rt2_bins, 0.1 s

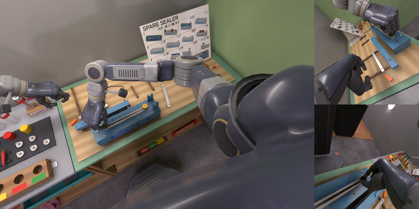R 406 46 109, 0 -1 -100, -61 79 -1, 0, tips 15 36 125, 16 58 125, 6 44 75, -10 40 66, -21 39 59. L 579 173 135, -1 0 -100, 0 100 0, 8, tips 17 -30 106, 18 -63 107, 7 -43 74, -10 -40 66, -21 -39 59. Base. Head -30 60. Camera 91 -33 683, 43 -25 -87, -50 -87 0

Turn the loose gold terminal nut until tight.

0 128 128 128 128 129 90 252 128 128 128 128 128 128 128 128 128 128 128 128 128 128 128 128 128 128 128 128 128 233 128 128 128 128 128 128 128 128 128 128 128 128 128 128 128 128 128 128 128 128
